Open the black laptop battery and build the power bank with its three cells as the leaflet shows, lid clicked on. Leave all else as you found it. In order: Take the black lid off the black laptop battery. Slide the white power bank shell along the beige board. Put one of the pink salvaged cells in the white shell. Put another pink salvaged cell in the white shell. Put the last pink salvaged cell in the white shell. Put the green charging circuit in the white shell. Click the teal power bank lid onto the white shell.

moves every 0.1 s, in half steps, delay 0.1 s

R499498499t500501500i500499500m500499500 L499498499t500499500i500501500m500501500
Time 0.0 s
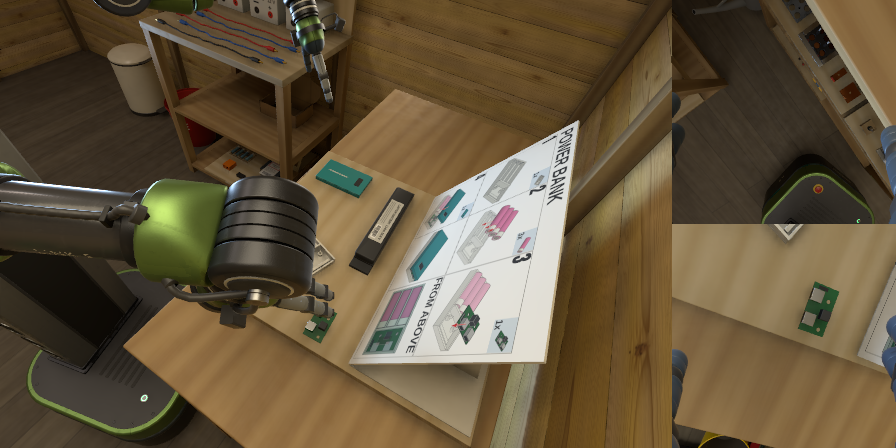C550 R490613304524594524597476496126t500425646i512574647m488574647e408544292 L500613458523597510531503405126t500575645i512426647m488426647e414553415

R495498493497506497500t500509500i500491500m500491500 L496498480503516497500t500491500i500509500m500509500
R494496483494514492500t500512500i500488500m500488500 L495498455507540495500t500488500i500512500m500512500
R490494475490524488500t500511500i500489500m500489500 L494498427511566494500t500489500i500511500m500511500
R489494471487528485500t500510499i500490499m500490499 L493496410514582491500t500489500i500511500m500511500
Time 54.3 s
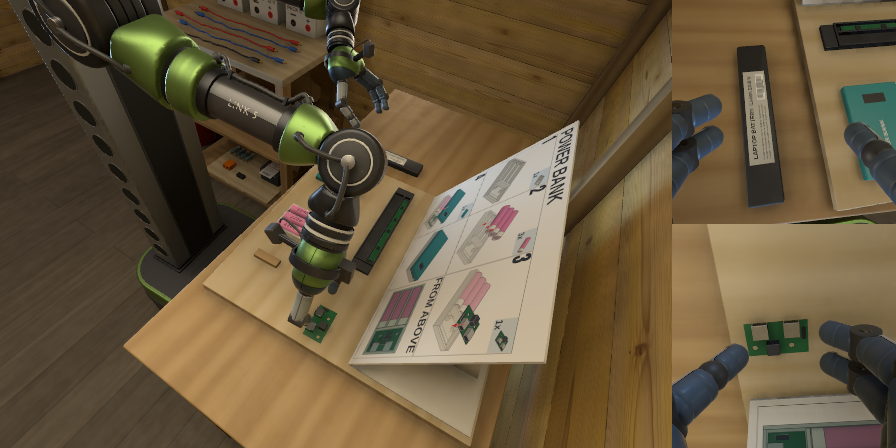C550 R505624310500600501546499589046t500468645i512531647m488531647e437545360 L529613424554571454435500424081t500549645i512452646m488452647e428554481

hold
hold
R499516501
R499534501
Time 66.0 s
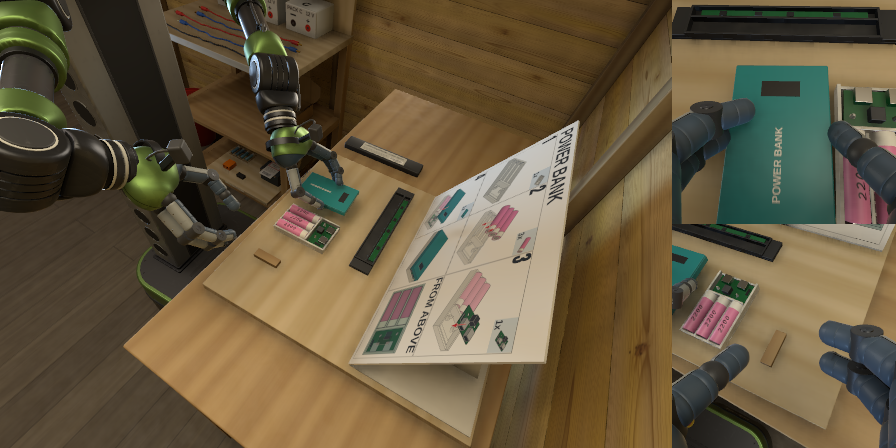C550 R469604333572569500499500400046t500468645i512531646m488531647e391555393 L506625371565571474453511413051t500536645i512480643m488456647e450556477

L493498496t500486498i500496502m500525497
Lt500492499i500490503m500521498
Lt500495500i500488503m500518499
Lt500496500i500490502m500516499
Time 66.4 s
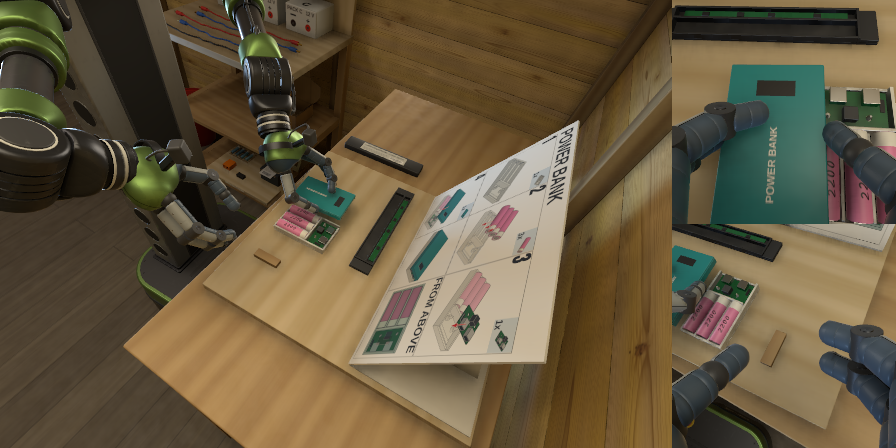C550 R469604333572569500499500400046t500468645i512531646m488531647e391555393 L505625369565571474453511413052t500535645i512478644m488454647e450556477

L494500492t500498500i500491501m500513499
L485500472500502500500t500496500i500496501m500514499
L474502454501504501500t500491499i500501500m500519498
L468502443t500484497i500507499m500523497
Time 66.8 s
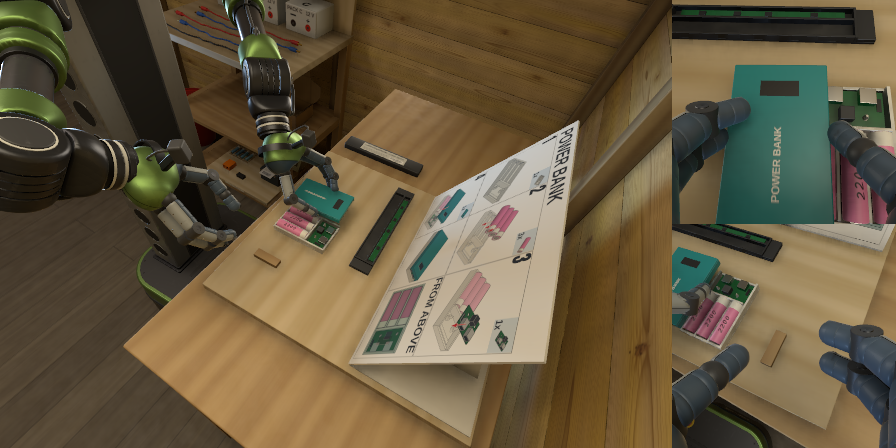C550 R469604333572569500499500400046t500468645i512531646m488531647e391555392 L503625367565571473452511413058t500538646i512469646m488456647e451556474

L468504443501504501500t500478495i500512498m500527496
L471506452t500479495i500509498m500526496
L479510464t500483497i500503499m500521497
L486514479500502500500t500489499i500496501m500518498
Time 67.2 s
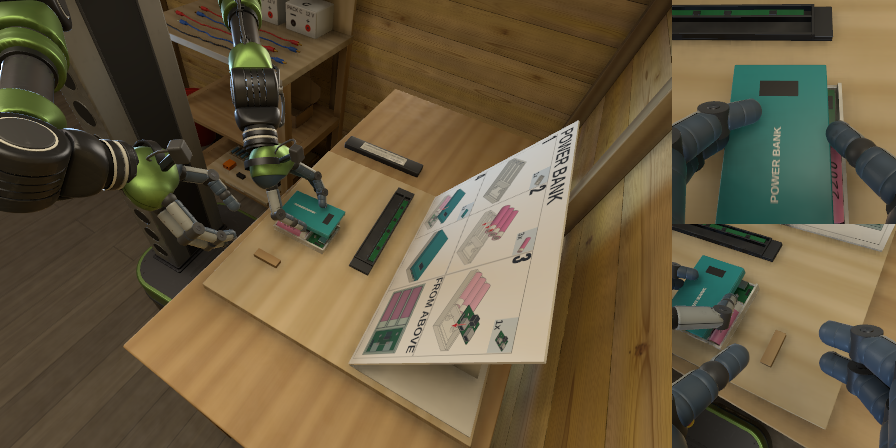C550 R469604333572569500499500400046t500468645i512531646m488531647e391555392 L499626357564572473450511414051t500536645i512480644m488456647e452556466

L493516493t500493500i500492502m500516499
L496516499t500495500i500491502m500514499
L499512501t500495499i500493501m500513499
Lt500493499i500497500m500515498
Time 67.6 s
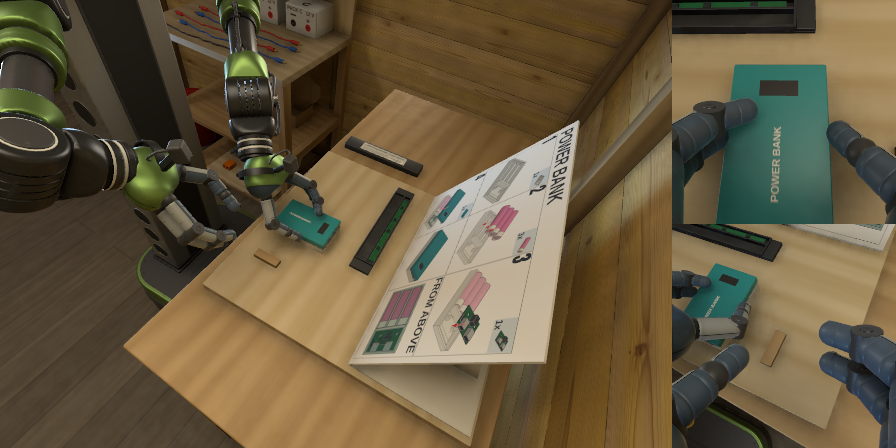C550 R469604333572569500499500400046t500468645i512531646m488531647e391555393 L497629355564572473450512414057t500538646i512472646m488456647e453555464

Lt500490498i500502499m500520497
Lt500484497i500507498m500524496
Lt500483496i500508498m500525496
Lt500484497i500505499m500522497
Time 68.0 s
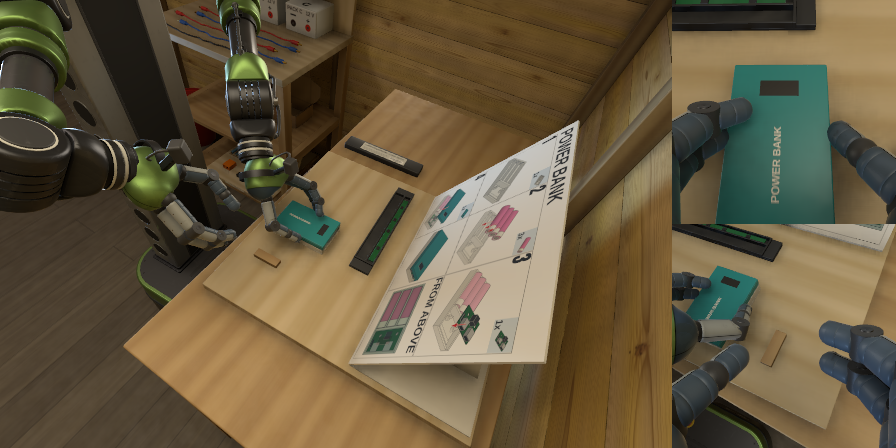C550 R469604333572569500500500400046t500468645i512531646m488531647e391555392 L498630355564572472450511414056t500537645i512473645m488456647e453555464

Lt500488498i500500501m500519498
L499500504t500491499i500496501m500517498
L500500506t500492500i500495502m500516499
L500502506t500493500i500495501m500515499
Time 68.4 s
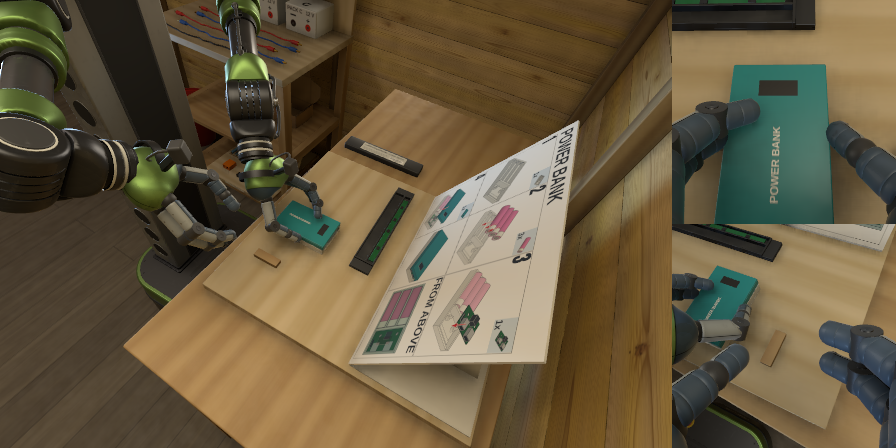C550 R469604333572569500499500400046t500468645i512531646m488531647e391555392 L497630355564572472450511414054t500537645i512475645m488456647e453555464

L500506506t500493499
L499510504t500492499i500499500m500518498
L499514504t500489498i500502499m500520497
L499516504t500487498i500504499m500522497
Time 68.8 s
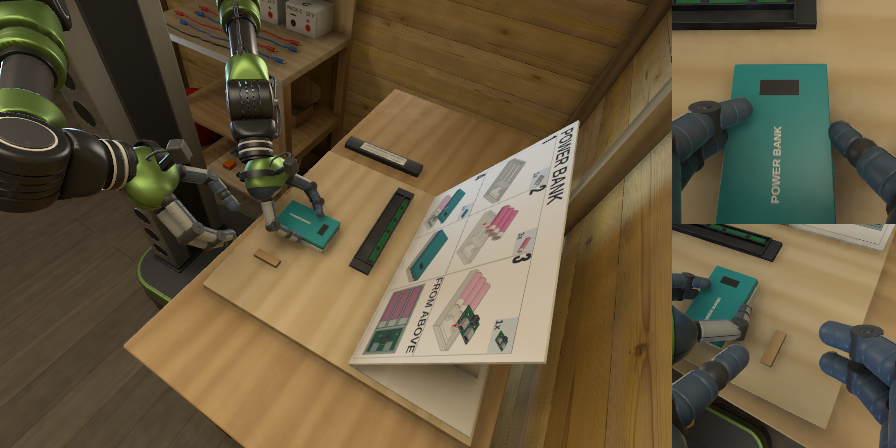C550 R469604333572569500499500400046t500468645i512531646m488531647e391555392 L498630355564572472450511414057t500538645i512471646m488456647e453555464

L499518504m500521497
L499520504t500489499i500501500m500518499
L500522506t500491499i500499500m500517499
L500522506m500516499
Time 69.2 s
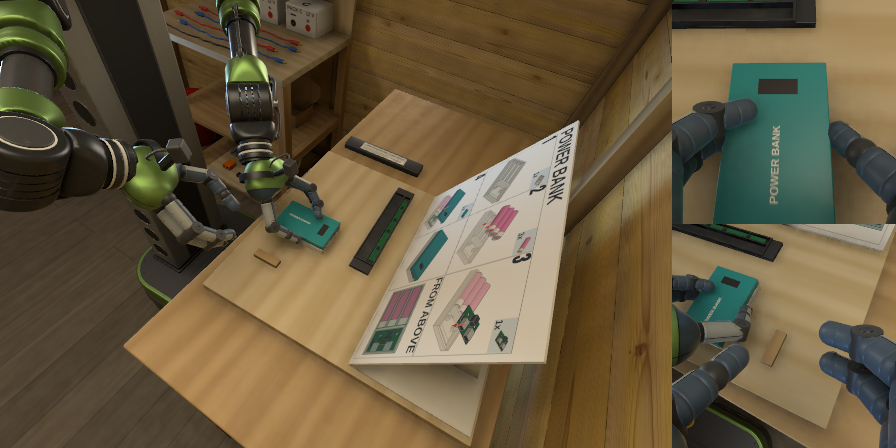C550 R469604333572569500499500400046t500468645i512531646m488531647e391555392 L497631355564571472450511414055t500536645i512474645m488456646e453555463

Lt500492499i500497501m500515499
L499522507t500490499i500498501m500516499
Lt500489498i500499501m500518499
Li500500501
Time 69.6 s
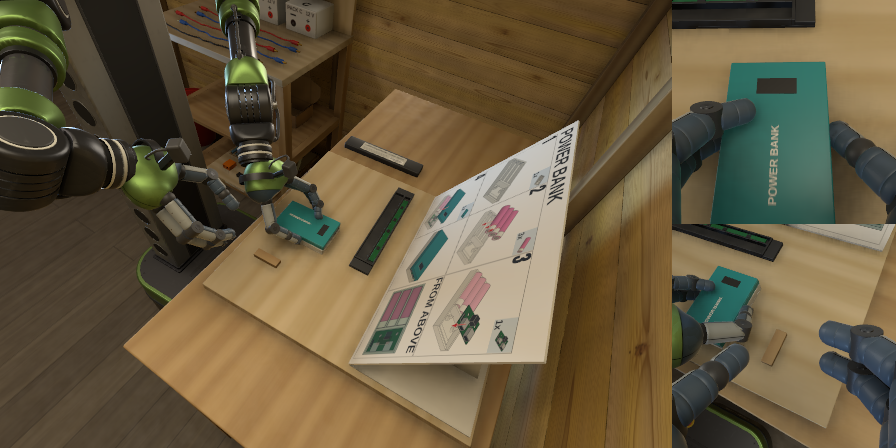C550 R469604333572569500499500400046t500468645i512531646m488531647e391555392 L497631355565571472450512414055t500536645i512473644m488455646e453555463

hold
Li500500501
hold
L500518508
L500510508
L500504508
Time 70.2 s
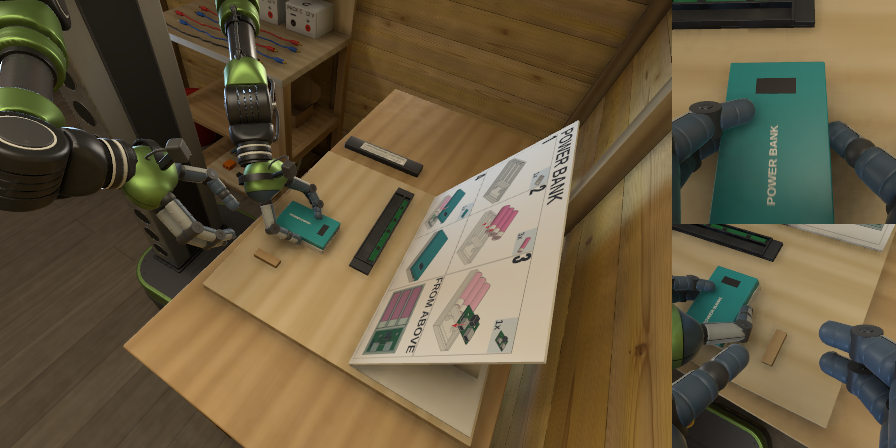C550 R469604333572569500499500400046t500468645i512531646m488531647e391555392 L497631355565571472450512414055t500536645i512473644m488455646e453555463

L500500508
L500496506
L500494506t500488499
L500492506m500517499
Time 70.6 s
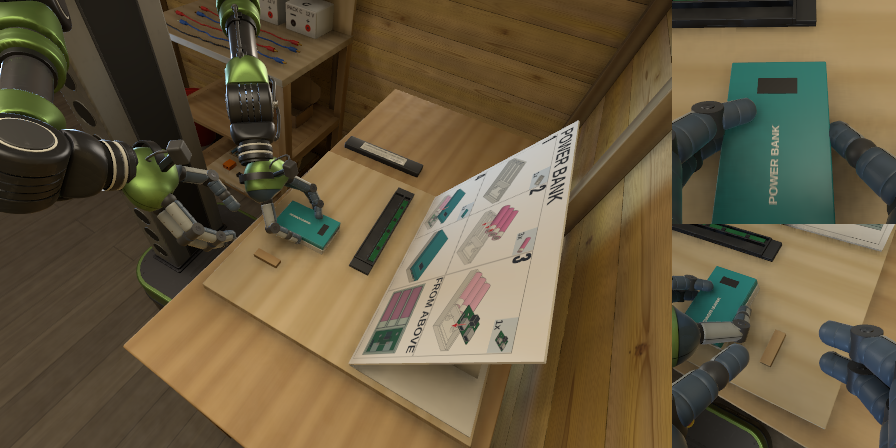C550 R469604333572569500499500400046t500468645i512531646m488531647e391555392 L498631355564572472450512414055t500537645i512473645m488456647e453555464

L499492504500500500500t500488499
Lt500489498
Lt500490498i500499500
Lt500491499m500516499
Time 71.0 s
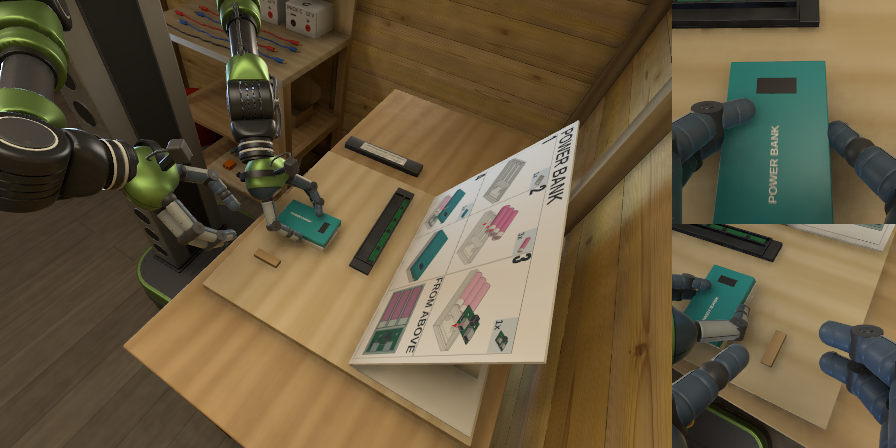C550 R469604333572569500500500400046t500468645i512531646m488531647e391555393 L498630356564572473450512414055t500536645i512473645m488455647e453556464

Li500498501
L499498501
Lt500489498i500500501m500517499
L499500501t500495499i500501500m500508500
L499502501t500499500i500501499m500499500
